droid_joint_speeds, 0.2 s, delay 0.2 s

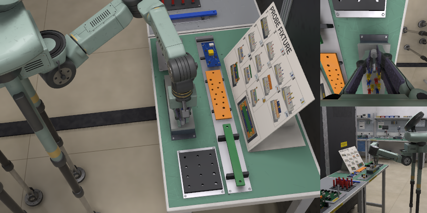R joints -12 108 82 111 71 91 11, 536 -324 874, 0 0 -100, -93 37 0, 13. Torso joints 571. Camera 201 -952 1918, 23 55 -81, 89 -45 -6

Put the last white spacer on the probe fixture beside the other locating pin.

[0.00, 0.00, 0.00, 0.00, 0.00, 0.00, 0.00, 0.81, 0.000]
